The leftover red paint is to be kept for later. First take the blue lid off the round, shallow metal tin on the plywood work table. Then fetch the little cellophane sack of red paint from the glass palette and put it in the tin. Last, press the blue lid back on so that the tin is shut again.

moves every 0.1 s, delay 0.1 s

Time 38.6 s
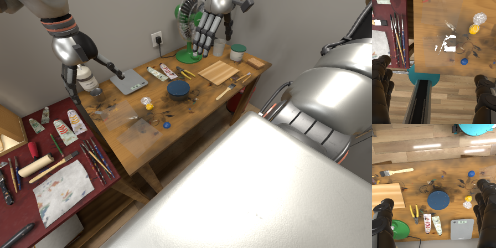C554 R525556377500600500427500432126t500425645i523574647m500574647r477574647e598502338 L431571339500600500573500568126t500576645i523426647m500426647r477426647e396532267 E457554

hold
B500500495
B500500481
B500500463
B500500449
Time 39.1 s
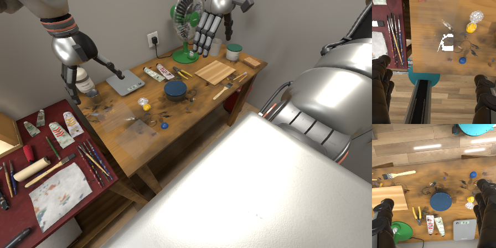C554 R525556377500600500427500432126t500425645i523574647m500574647r477574647e597502339 L431571339500600500573500568126t500576645i523426647m500426647r477426647e396532265 E457554

B500500441
B500500439
B500500444
B500500456
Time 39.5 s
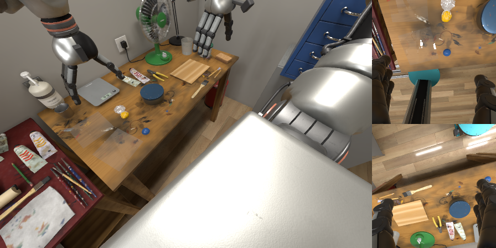C554 R525556377499600500427500432126t500425645i523574647m500574647r477574647e595502340 L431571339500600500573500568126t500576645i523426647m500426647r477426647e395532264 E457554

B500500472
hold
hold
hold
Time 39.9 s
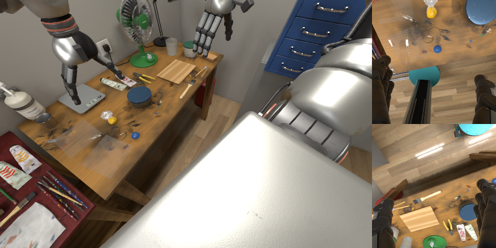C554 R525556377499600500427500432126t500425645i523574647m500574647r477574647e598502338 L431571339500600500573500568126t500576645i523426647m500426647r477426647e396532267 E457554

hold
hold
hold
Rt500498499i500503499m500503499r500503499
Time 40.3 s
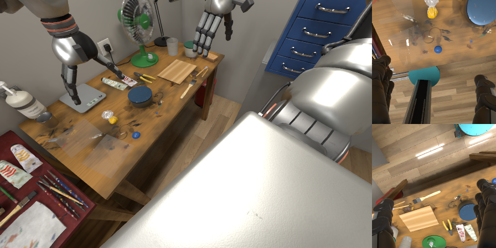C554 R525556377500600500427500432126t500425645i523574647m500574647r477574647e598502338 L431571339500600500573500568126t500576645i523426647m500426647r477426647e396532267 E457554

Rt500490494i500510495m500510495r500510495
Rt500481487i500520489m500520489r500520489
Rt500476482i500524484m500524484r500524484
Rt500480484i500520486m500520486r500520486
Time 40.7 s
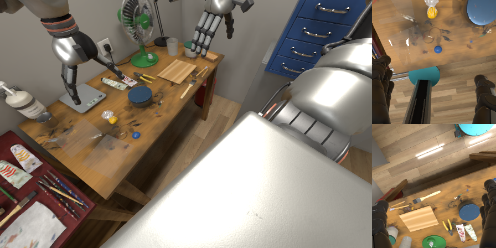C554 R525556377500600500427500432126t500418641i523582643m500582643r477582643e598502338 L431571339500600500573500568126t500576645i523426647m500426647r477426647e396532267 E457554

hold
hold
hold
hold
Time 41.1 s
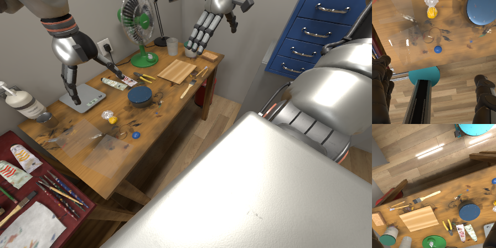C554 R525556377500600500427500432126t500398626i523602629m500602629r477602629e598502338 L431571339500600500573500568126t500576645i523426647m500426647r477426647e396532267 E457554

Li500498499r500498499
Li500490495r500490495
Li500486493r500486493
Li500480489r500480489
Li500485491r500485491
Li500487491r500487491
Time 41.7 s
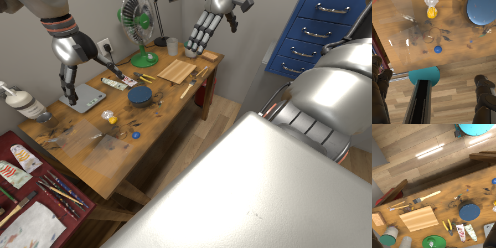C554 R525556377500600500427500432126t500398625i523602629m500602629r477602629e598502338 L431571339500600500573500568126t500576645i523413640m500426647r477413640e396532267 E457554

Li500491492r500491492
hold
Li500496497r500496497
hold
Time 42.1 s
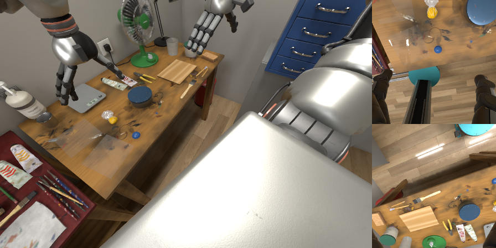C554 R525556377500600500427500432126t500398625i523602629m500602629r477602629e598502338 L431571339500600500573500568126t500576645i523400631m500426647r477400631e396532267 E457554

R502501502500500501500
R506503504499501502500
R510505507498502504500
R513508510498503505500e514516499
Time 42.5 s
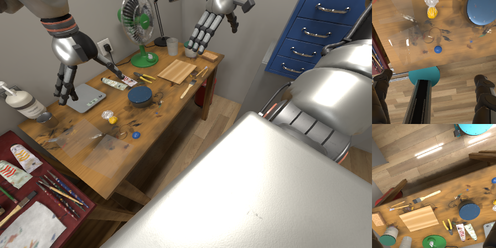C554 R526556378498600500426498432126t500398625i523602629m500602629r477602629e600503338 L431571339500600500573500568126t500576645i523397629m500426647r477397629e396532267 E457554

R515511511498503506500e516519498
R516514512497502507500e517526500
R515519513496502508500e517532503
R513524513495501509500
